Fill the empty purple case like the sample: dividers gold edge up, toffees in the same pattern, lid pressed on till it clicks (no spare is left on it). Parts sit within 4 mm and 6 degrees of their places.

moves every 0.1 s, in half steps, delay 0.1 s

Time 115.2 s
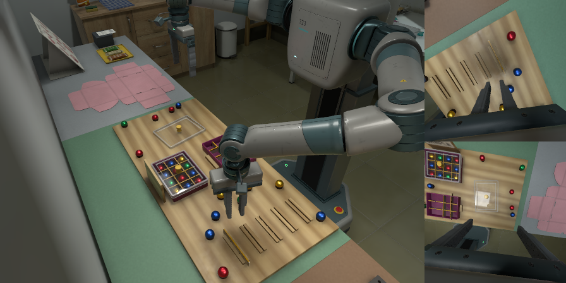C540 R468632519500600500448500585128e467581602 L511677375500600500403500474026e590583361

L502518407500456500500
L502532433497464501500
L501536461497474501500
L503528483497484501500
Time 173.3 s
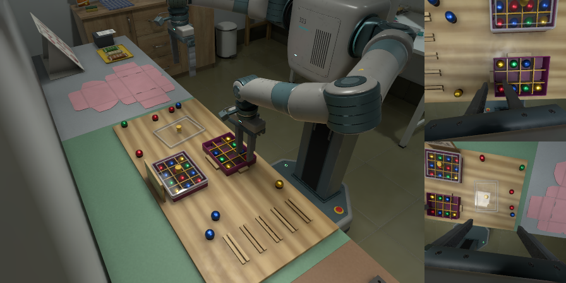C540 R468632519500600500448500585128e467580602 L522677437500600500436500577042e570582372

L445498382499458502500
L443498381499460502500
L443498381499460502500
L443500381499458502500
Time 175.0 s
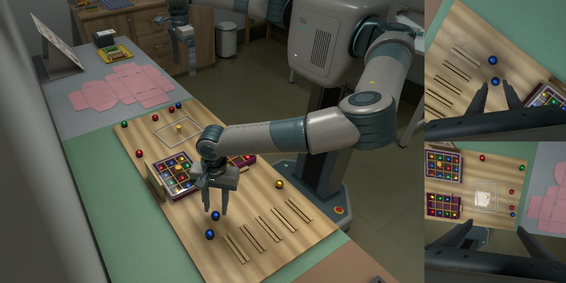C540 R468632519500600500448500585128e467580602 L497683386500600500403500524042e576588368

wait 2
L498518499
L497534498502498501500
L498534499
L501518498
L501504498499500502500
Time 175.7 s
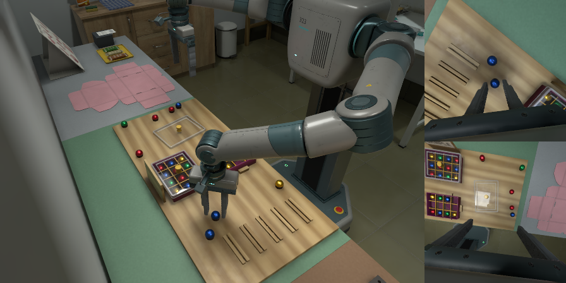C540 R468632519500600500448500585128e467580602 L496688386500600500403500523042e575590369

hold
hold
L503498499500500500480
hold
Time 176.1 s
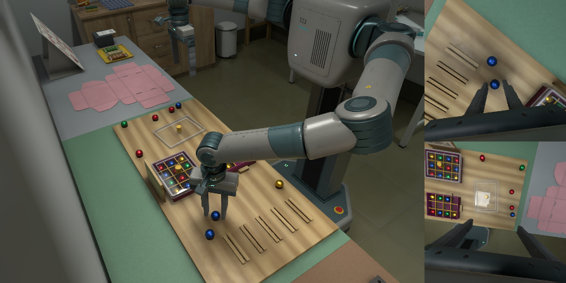C540 R468632519500600500448500585128e467580602 L496688385500600500403500523042e575591369

hold
hold
L502494501
L503476502500496500494
L505452508500492500500
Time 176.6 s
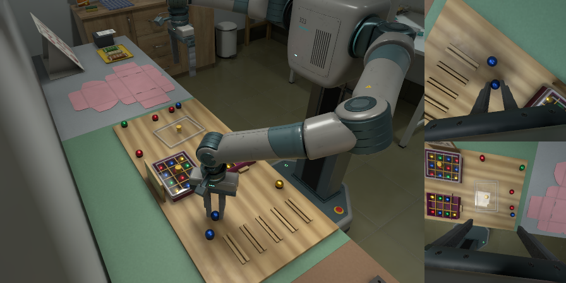C540 R468632519500600500448500585128e467580602 L496688385500600500403500523028e575591369

L514428530500480500500
L524416560500468500500
L538432593500460500500e504448500
L546454614500458500500
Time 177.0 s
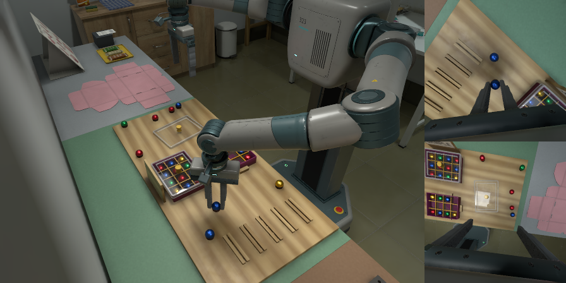C540 R468632518500600500448500585128e467580602 L498679389499600500401499513028e577585368

L553480626501456498500
L554492631501456498500
L555498634501456498500
L555500634503456499500
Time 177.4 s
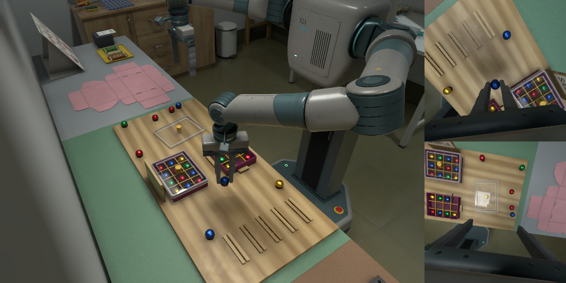C540 R468632519500600500448500585128e467581602 L505673409499600499401499488028e576579369

L555504634503456499500
L554512629503456499500e451504533
L544536606501458498500e447520535
L533558575500462500500e455538530
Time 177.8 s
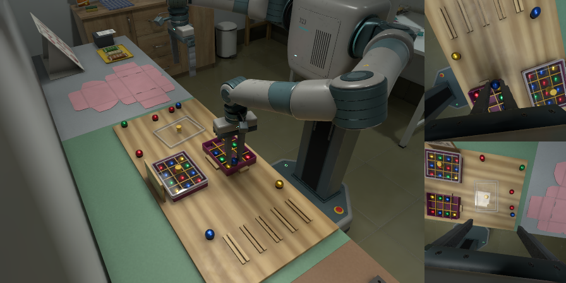C540 R468632519500600500448500585128e467581602 L514674432499600499407499463028e569578373

L521562542500474500500e473546516
L510550518e485536509
L507528504502496501500
hold
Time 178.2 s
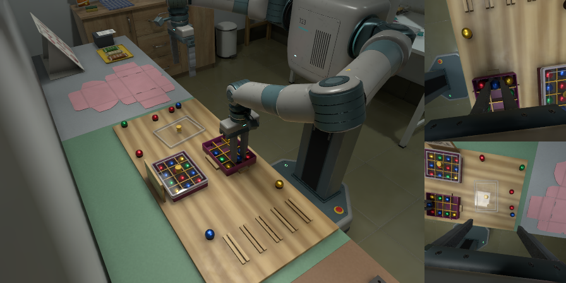C540 R468632519500600500448500585128e467581602 L518683442500600499415500447028e563584377

hold
hold
hold
hold
hold
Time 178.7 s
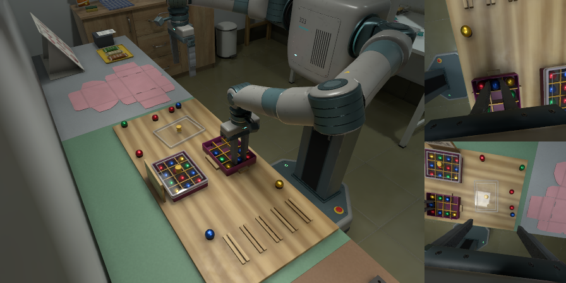C540 R468632519500600500448500585128e467580602 L518685442500600500415500447028e563585377

L501498498
hold
hold
L503500499
hold
hold
L503498499500500500514
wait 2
